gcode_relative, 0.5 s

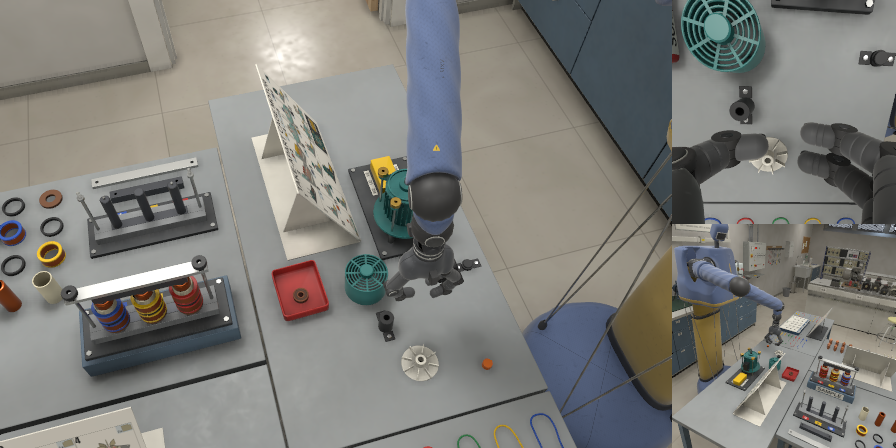R 689 -81 146, -4 -1 -100, -100 1 4, 28, tips 0 -26 159, 15 24 160, -15 24 160. Base. Camera 1033 484 1357, -15 -54 -83, -96 27 0

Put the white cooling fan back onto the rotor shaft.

G91 G1 X19.4 Y86.6 Z-68.9 A0.0 B0.0 C0.0 S28.0
